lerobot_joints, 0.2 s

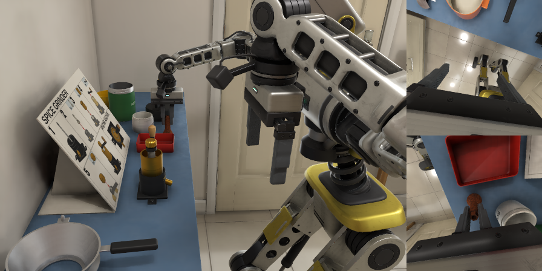R joints 108 85 -119 98 -90 80 -73, 375 -475 60, 0 0 -100, 100 -9 0, 18. L joints 134 69 -92 122 -54 113 -119, 283 272 320, 0 0 -100, 0 -100 0, 110. Torso joints 342. Base. Camera 466 743 589, -16 -89 -43, -99 17 2
{"right_j1.pos": 108.4, "right_j2.pos": 84.9, "right_j3.pos": -118.7, "right_j4.pos": 97.7, "right_j5.pos": -89.5, "right_j6.pos": 79.7, "right_j7.pos": -72.6, "right_grip.pos": 16, "left_j1.pos": 133.7, "left_j2.pos": 68.5, "left_j3.pos": -91.5, "left_j4.pos": 122.0, "left_j5.pos": -53.6, "left_j6.pos": 113.2, "left_j7.pos": -118.9, "left_grip.pos": 100, "t1.pos": 342.4, "forward.pos": 0.0, "left.pos": 0.0, "turn_left.pos": 0.0}

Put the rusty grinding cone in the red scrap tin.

{"right_j1.pos": 109.5, "right_j2.pos": 85.3, "right_j3.pos": -117.4, "right_j4.pos": 98.2, "right_j5.pos": -89.3, "right_j6.pos": 82.0, "right_j7.pos": -72.5, "right_grip.pos": 0, "left_j1.pos": 133.7, "left_j2.pos": 68.6, "left_j3.pos": -91.5, "left_j4.pos": 122.1, "left_j5.pos": -53.6, "left_j6.pos": 113.2, "left_j7.pos": -118.9, "left_grip.pos": 100, "t1.pos": 342.4, "forward.pos": -0.1, "left.pos": -0.1, "turn_left.pos": 0.0}
